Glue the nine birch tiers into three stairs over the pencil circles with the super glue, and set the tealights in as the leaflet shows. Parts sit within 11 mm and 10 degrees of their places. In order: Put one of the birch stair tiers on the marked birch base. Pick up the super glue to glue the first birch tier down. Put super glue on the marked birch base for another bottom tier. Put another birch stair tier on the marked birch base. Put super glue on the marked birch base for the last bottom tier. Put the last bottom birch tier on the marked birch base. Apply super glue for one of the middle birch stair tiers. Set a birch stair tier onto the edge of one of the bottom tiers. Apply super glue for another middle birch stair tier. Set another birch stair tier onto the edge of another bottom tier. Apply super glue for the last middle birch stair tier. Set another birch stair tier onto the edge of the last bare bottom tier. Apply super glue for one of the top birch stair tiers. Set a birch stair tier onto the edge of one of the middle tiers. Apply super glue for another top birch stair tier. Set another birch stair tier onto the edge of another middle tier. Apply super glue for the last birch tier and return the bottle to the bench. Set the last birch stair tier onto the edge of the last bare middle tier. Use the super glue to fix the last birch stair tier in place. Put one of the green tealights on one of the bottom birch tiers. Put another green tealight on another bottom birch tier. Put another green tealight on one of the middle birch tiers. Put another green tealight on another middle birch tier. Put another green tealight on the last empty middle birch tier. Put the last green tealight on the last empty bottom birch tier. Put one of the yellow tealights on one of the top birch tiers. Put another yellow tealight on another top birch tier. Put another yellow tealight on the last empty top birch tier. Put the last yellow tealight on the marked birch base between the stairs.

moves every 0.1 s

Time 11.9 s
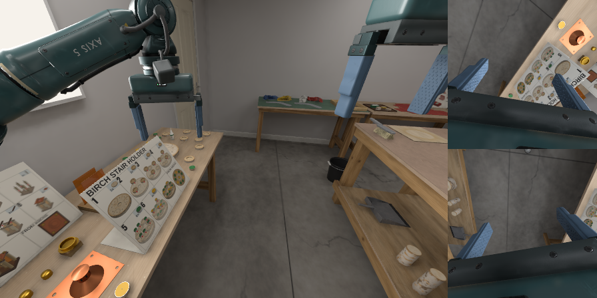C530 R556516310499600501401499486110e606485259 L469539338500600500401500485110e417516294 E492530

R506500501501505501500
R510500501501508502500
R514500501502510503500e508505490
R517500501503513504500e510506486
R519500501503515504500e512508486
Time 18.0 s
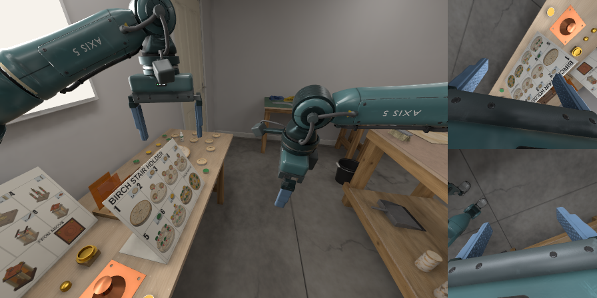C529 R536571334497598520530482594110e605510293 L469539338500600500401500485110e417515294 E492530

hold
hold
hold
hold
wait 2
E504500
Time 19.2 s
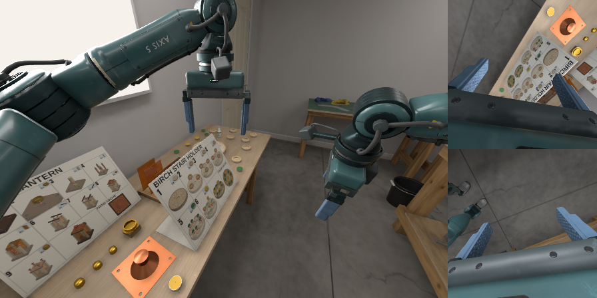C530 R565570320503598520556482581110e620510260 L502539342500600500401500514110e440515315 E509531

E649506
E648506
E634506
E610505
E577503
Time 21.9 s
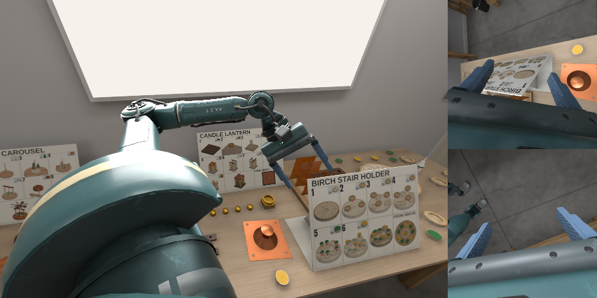C532 R612570237517598510598482508110e600509156 L553570331558572462425566509092e443540351 E560533

L456496534493485493500e440492465
L456497535493487497500e454497467
L455497535493488500500e464497469
L454499535493489504500e473496474
L453500534493490507500
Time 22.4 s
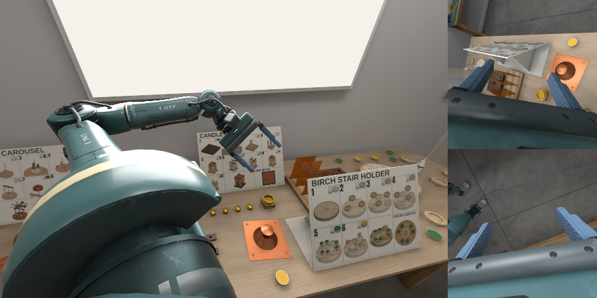C532 R612569237517598510598482508110e600509156 L526568350573562471432570480092e419537334 E560533

L453500535494490509500
L453501535495490511500
L452502535495491514500
L451502535496491516500
L451502536496491517500
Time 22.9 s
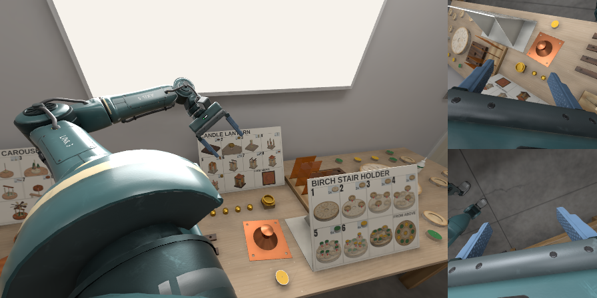C532 R612570237517598510598482508110e600509156 L500568368563574477424552461092e414534327 E560533

L451503536497491518500
L452507536498491519500e507495508
L452511536498490519500
L453517535498490518500
L454523534499490518500
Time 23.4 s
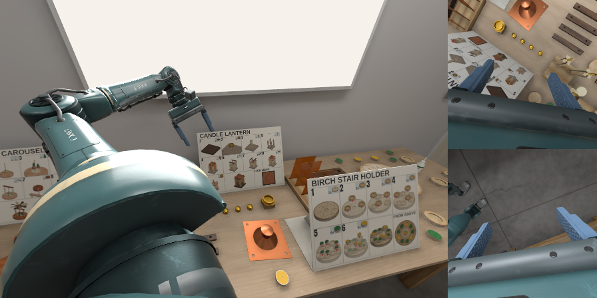C532 R612570237518598510598482508110e600509156 L474572386542589481421525445092e417530330 E560533

L458531532500491517500
L464534527501492515500
L478524517501495510500
L492510507
hold
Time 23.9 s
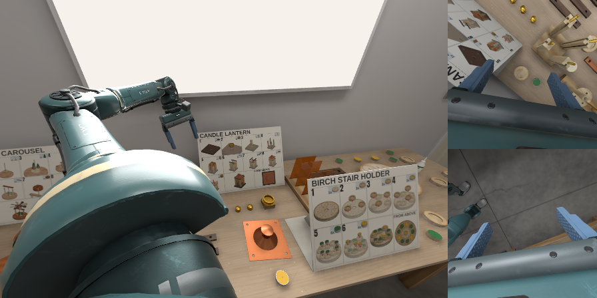C532 R612569237518598510598482508110e600509156 L459584396525596485424510436092e421530334 E560533

hold
hold
hold
L491511503500499502500
L481523506500497505500
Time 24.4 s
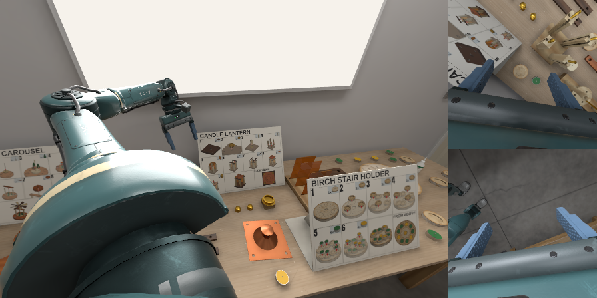C532 R612570237517598510598482508110e600509157 L457586397523596485424508435092e421530335 E560533

L473533509500495507500
L471538511501495508500
L474542511501496507500
L479545510501497505500
L487548510501498503500
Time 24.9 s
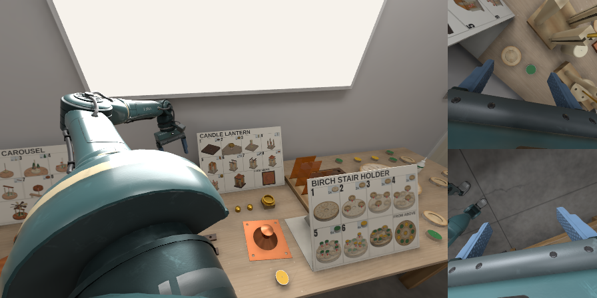C532 R612570237517598510598482508110e600509156 L444608402513598487429500430092e424532338 E560533

L494548509
L500549508
L504549508
L509548508
L511545508501499501500
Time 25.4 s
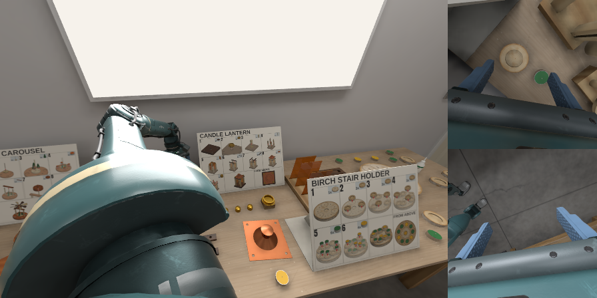C532 R612569237518598510598482508110e600509156 L445631406513598487429500430092e435541347 E560533

L510536507
L507525505
L504513502
L502504500500500500500
hold
hold
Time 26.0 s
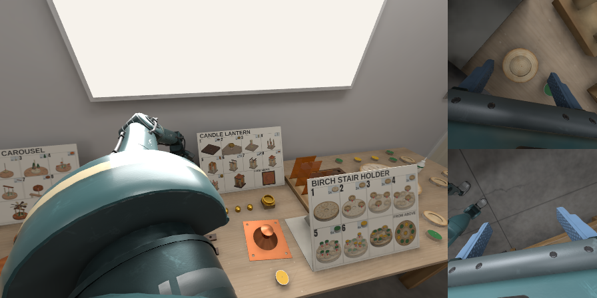C532 R612570237518598510598482508110e600509156 L448642408512599488429500429092e444549351 E560533

L501510501
L502520501
L501523500
L500518500
L500510500
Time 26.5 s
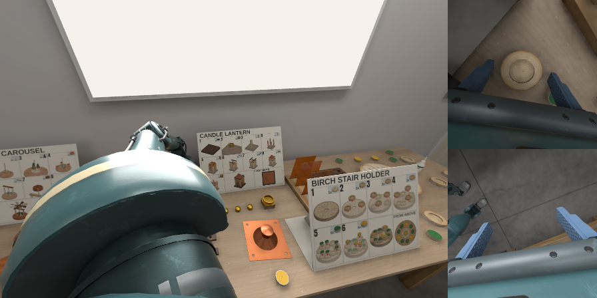C532 R612570237517598510598482508110e600509156 L449650408512598488429500429092e449556352 E560533

hold
hold
L500500500500500500463
hold
hold
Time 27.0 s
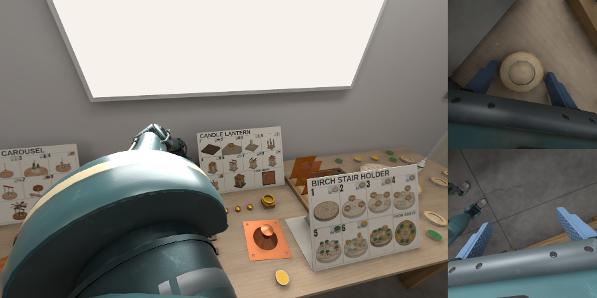C532 R612570237517598510598482508110e600509156 L449651408512598488429500429077e450557352 E560533

hold
hold
hold
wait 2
L496485498
L492469495
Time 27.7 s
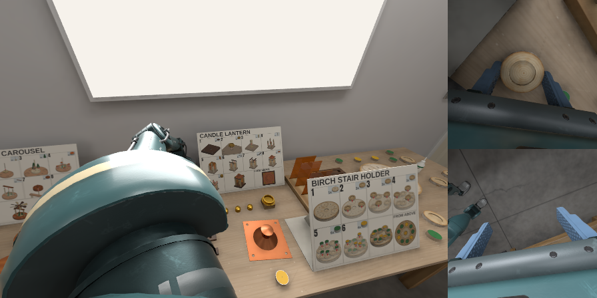C532 R612570237517598510598482508110e600509156 L448649408512598488429500429069e448554352 E560533

L487455492
L488450490
L490448491e463473480
L494447493e468481479
L497447494
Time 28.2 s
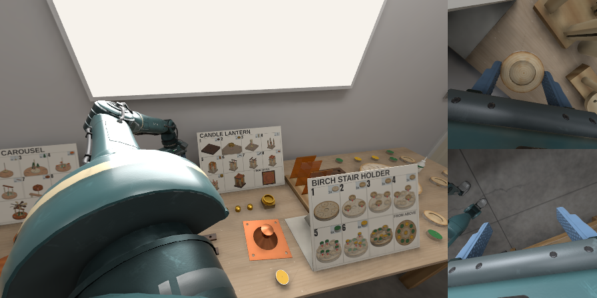C532 R612569237517598510598482508110e600509156 L443624404512599488429500429069e429538343 E560533

L500445495
L502447495
L504447495499501500500
L507448492
L512450488500502499500
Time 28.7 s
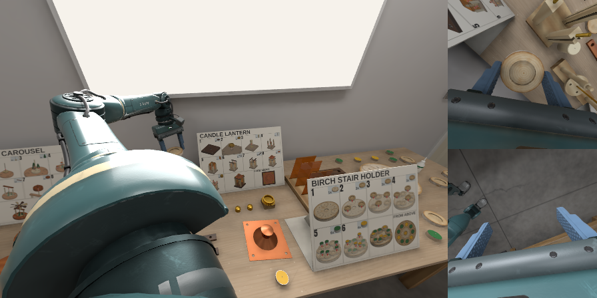C532 R612570237518598510598482508110e600509156 L444596401512599488429500429069e421531335 E560533

L519454483500504499500
L526459478500505499500
L532466473500505499500e493496492
L536472470500506499500
L539477469500507499500
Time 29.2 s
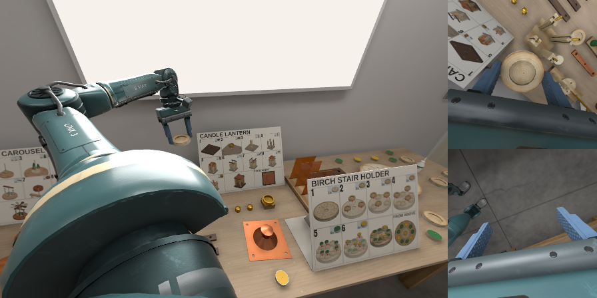C532 R612570237518598510598482508110e600509157 L457577391512599489424502435069e417527330 E560533

L540480469500507499500
L541481468500507499500
L540481468500507499500
L539480468500507499500
L540480468500507499500
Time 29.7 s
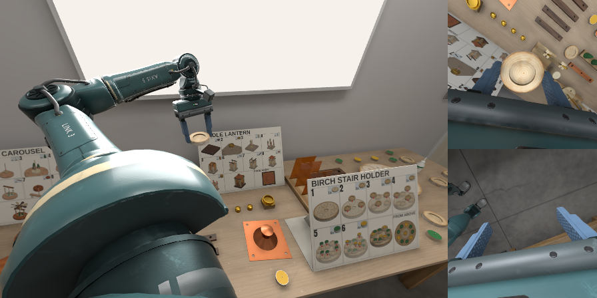C532 R612570237518598510598482508110e600509157 L479565373511599489416503446069e418526331 E560533

L540480468500507499500e515510518
L539481469500507499500
L535482472500507499500
L530485476500506499500
L521490483
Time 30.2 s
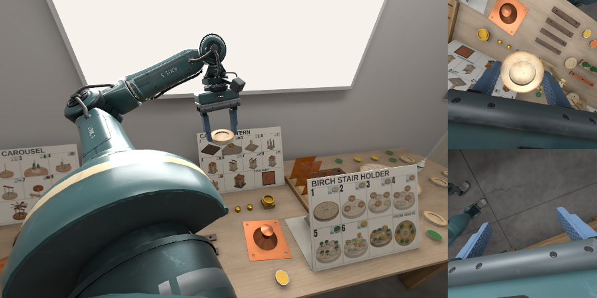C532 R612570237518598510598482508110e600509157 L497556360511599489411505455069e428532342 E560533

L512495490499502499500
L504498496
L501499499
hold
hold
hold
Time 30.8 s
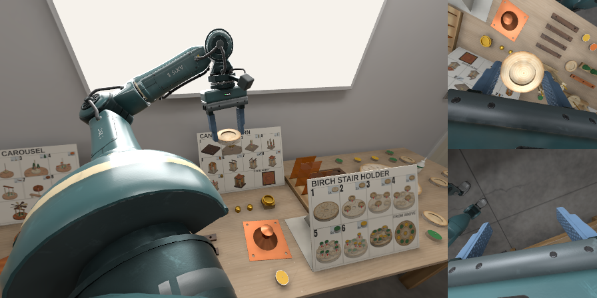C532 R612570237518598510598482508110e600509156 L502554356512599488410505458069e431534344 E560533

R500505500e500505500 L500505500e501506501
R500513500e500514500 L500513500e501514501
R500521500e500521500 L500521500e500520500
R500525500e500524500 L500525500e498521499
R500527500e501524500 L500527500e498521498
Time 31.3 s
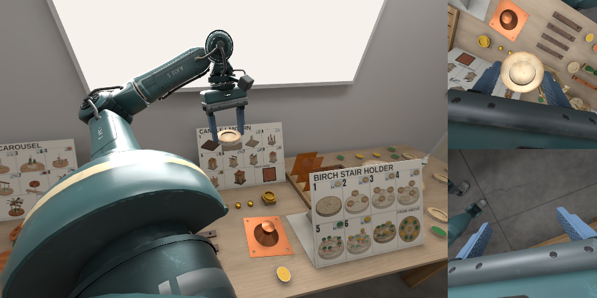C532 R612570237517598510598482508110e601509156 L502554356512599488410505458069e431533344 E560533

R500525500e501523500 L500524500e499521499
R500521500e500521500 L500520500e501522501
R500514500e498518499 L500514500e504523503
hold
hold
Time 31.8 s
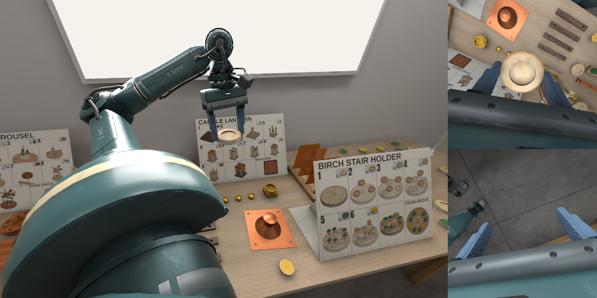C532 R612569237517598510598482508110e600509156 L502553356512599487410505458069e432534344 E560533

hold
hold
hold
hold
B501499501
B503497504
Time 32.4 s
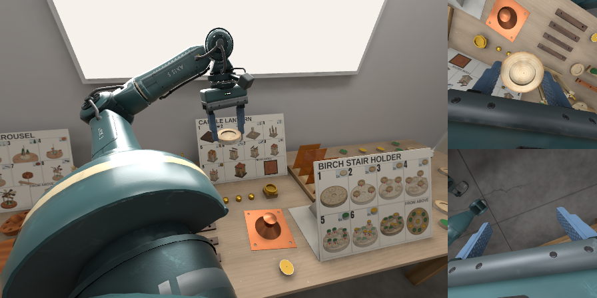C532 R612569237518598510598482508110e600509156 L502553356512599488410505458069e432534344 E560533

B505494506
B507492509
B509490511
B511488514
B513485516
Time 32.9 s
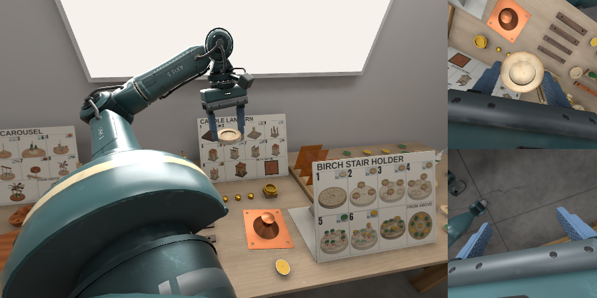C532 R612569237518598510598482508110e599509156 L502554356512599487410505458069e431533345 E560533

B515483518
B516481520
B518480522
B520478525
B522476527
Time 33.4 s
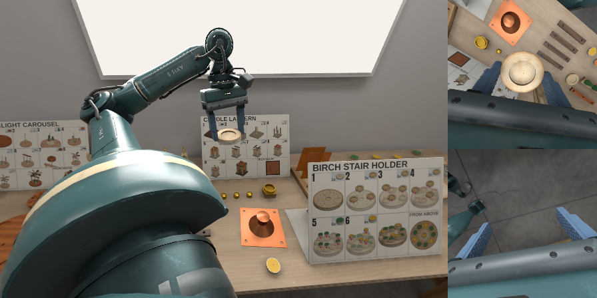C532 R612569237518598510598482508110e598509156 L502553356512599488410506458069e431533345 E560533

B524474529
B525473530
B527471532
B528470534
B530468536
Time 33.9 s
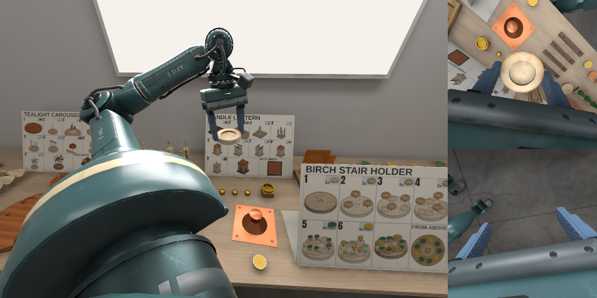C532 R612569237518598510598482508110e597509156 L502553356512599488410505458069e431533346 E560533

B531467538
B532465539
B533464540
B534464541
B535463542
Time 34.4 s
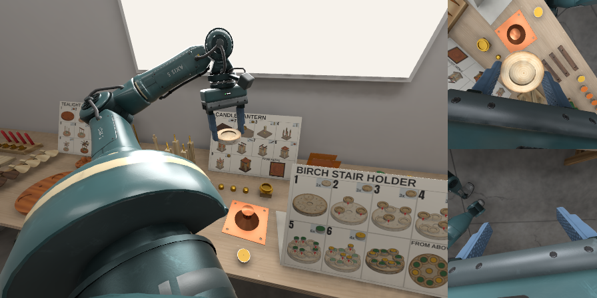C532 R612569237518598510598482508110e597509156 L502553356512599488410506458069e431533346 E560533

B536462543
B537461543
B537460544
B537460545
B538460546
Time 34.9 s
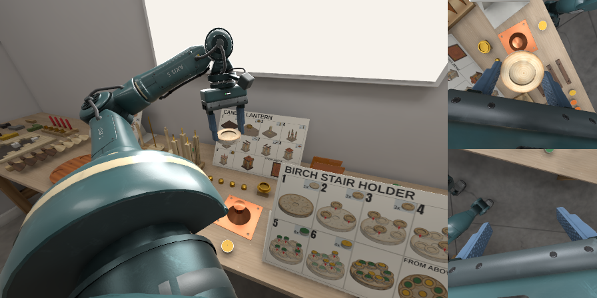C532 R612570237517598510598482508110e600509157 L502553356512599488410505458069e431533344 E560533

B539460546
L500501501500500501500 B538460546
B538460545
B538460545
L500500500 B538460545
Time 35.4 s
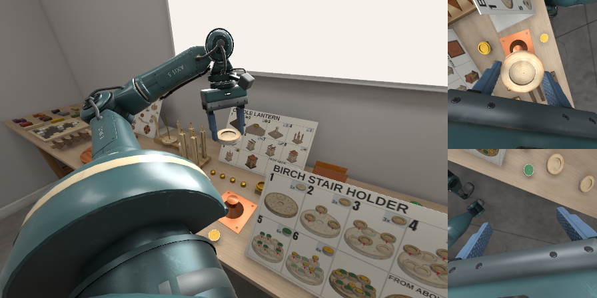C532 R612569237517598510598482508110e597509156 L502554356511599488410505458069e431534346 E560533

B537460545
B537461544
B536461544
B536462543
B535463542
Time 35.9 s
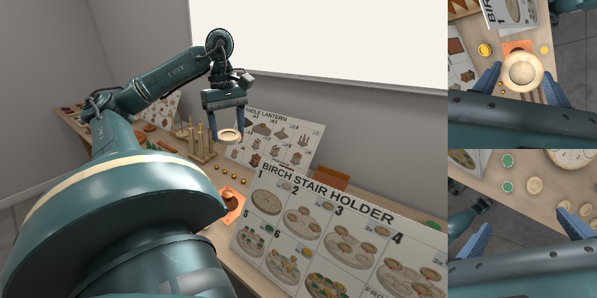C532 R612569237517598510598482508110e597509156 L502554356511599488410505458069e431534346 E560533

B534464541
B533465540
B531466538
B531467537
B529468535
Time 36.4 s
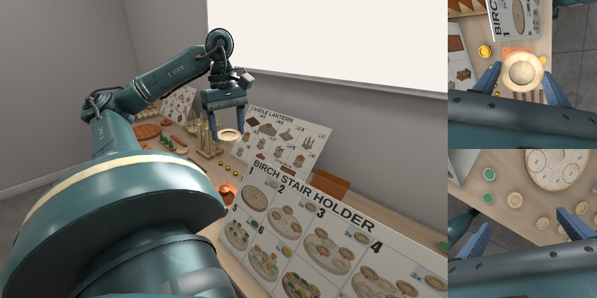C532 R612570237517598510598482508110e597509156 L502554356511599488410505458069e431534346 E560533

B528470534
B527471532
B525473531
B523474529
B521477526
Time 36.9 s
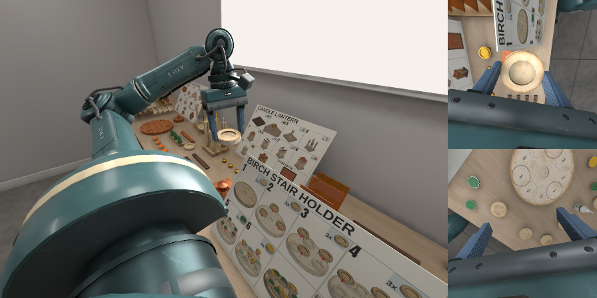C532 R612570237517598510598482508110e600509157 L502554356511599488410505458069e431534344 E560533

B520478524
B518480522
B516482520
B514484517
B513486515
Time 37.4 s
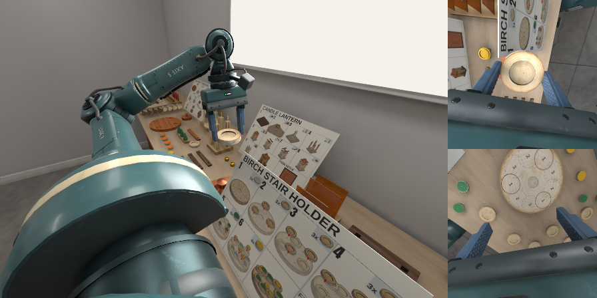C532 R612569237517598510598482508110e599509156 L502554356511599488410505458069e431534345 E560533

B511488513
B508491511
B506493508
B504495505
B503497503
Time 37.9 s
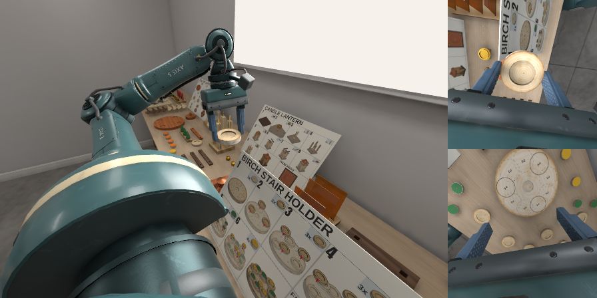C532 R612570237517598510598482508110e600509156 L502554356511599488410505458069e432534345 E560533

hold
hold
hold
hold
hold
E495501
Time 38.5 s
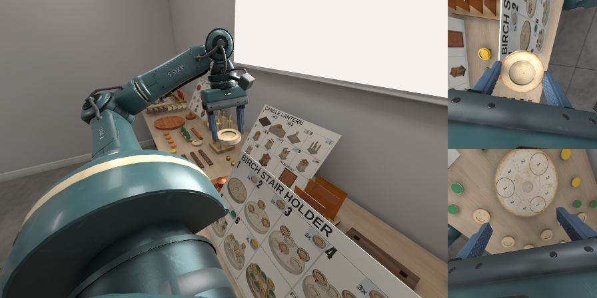C532 R612570237517598510598482508110e600509157 L502554356511599488410505458069e432534344 E560533

E477503
E449506
E416509
E386512
E362515
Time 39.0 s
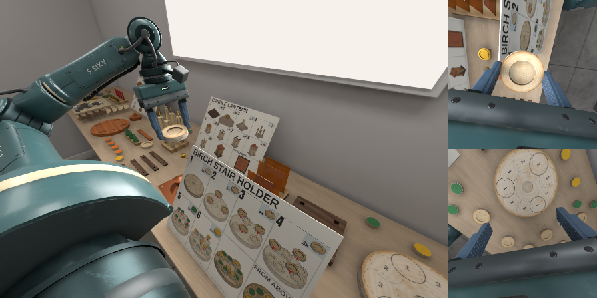C535 R602569276513598516589482542110e620508197 L457553348515599492431505428069e395533313 E539535

E347517
E341518
E345517
E359515
E382513
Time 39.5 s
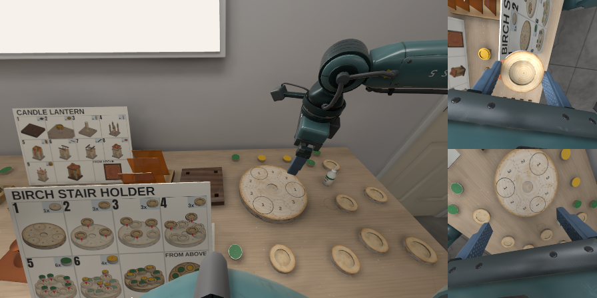C540 R537567336497598520531482593110e607506294 L384551282516599505503505400069e368531212 E493540

E413509
E448506
hold
hold
hold
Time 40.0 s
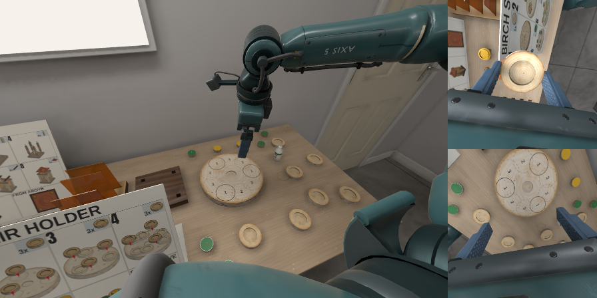C541 R511566342493598519508482598110e588506317 L376551253514599509527505404069e376530181 E479542

hold
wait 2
R494502485495504499500
R485506471489507499500
R469514470484508504500
R456522478481507511460
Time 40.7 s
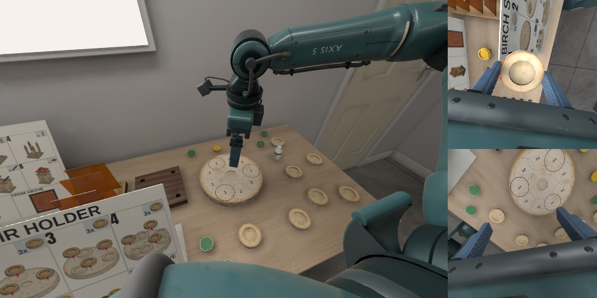C541 R504569333493600506516495599110e583505321 L376551252514599509527505404069e376530181 E479542

R449527486480507516500e478521519
R448528491480506518500e480526518
R447527495481506519500
R448527498482506520500
R452528502484507522500
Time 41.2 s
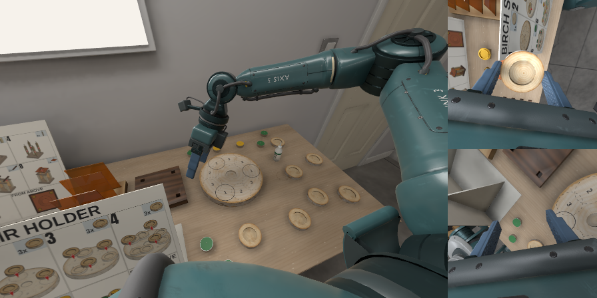C541 R478583328463589474521535591073e571520330 L376550252514599509527505404069e376530181 E479542

R458528507487509523500
R469527512491511525500
R481524518496513525500
R496520523501515524500
R506516526505516523500
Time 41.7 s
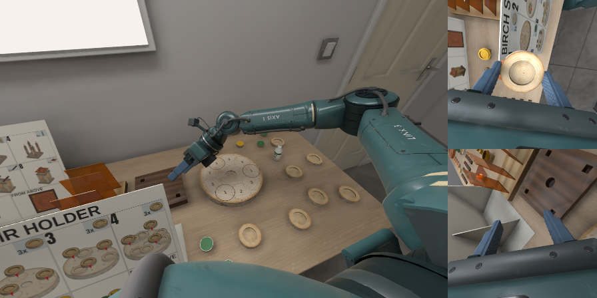C541 R464596334425561474518556581070e575543330 L376550252514599509527505404069e376530181 E479542

R516512528507517522500
R523509529509517521500
R528506528510516519500
R531505528510516517500e532538465
R537502529510517515500e529535462
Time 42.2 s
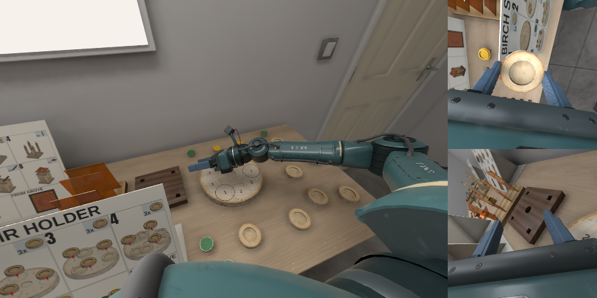C541 R476600349405532507523551583070e594564316 L376550252514599509527505404069e376530181 E479542

R544500531511518513500e528532458
R550498530510518508500e527523459
R553496529509519504500e525513462
R553493526508519499500
R553491524507519495500
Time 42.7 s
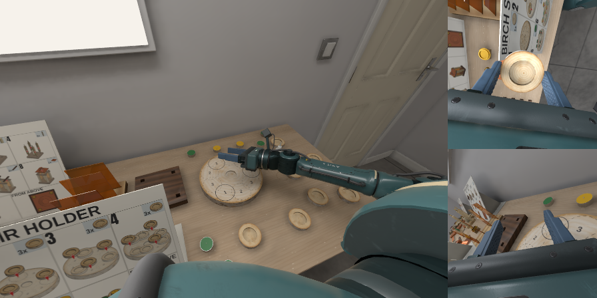C541 R501599365411517542545541580070e608572297 L376551252514599509527505404069e376530181 E479542

R554487523507519491500
R554486520506520488500
R556488519506521487500
R558492517506522486500
R558499515508521487500
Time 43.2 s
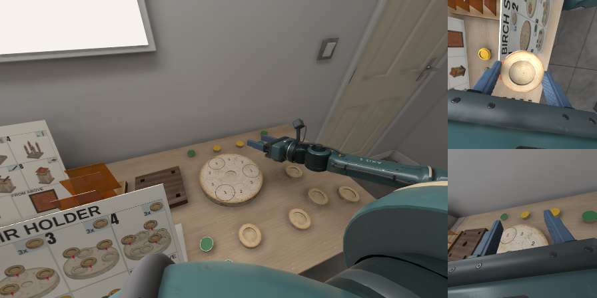C541 R531593376437526573577519560070e620557288 L376551252514599509527505404069e376530181 E479542

R556508513509520489500
R552523509508517492500
R545534506506513494500
R535543501504509496500
R524547498503505498500
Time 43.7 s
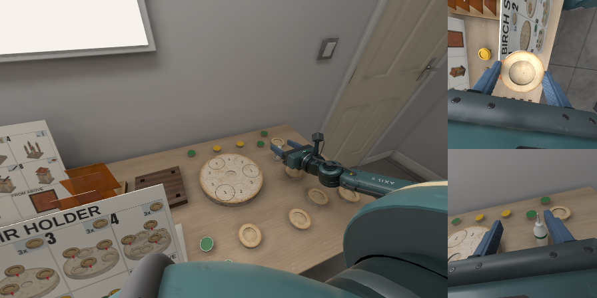C541 R554603380461524589592502540070e622565278 L376551252514599509527505404069e376530181 E479542

R515542497
R509531497500501500500
R505517498
hold
hold
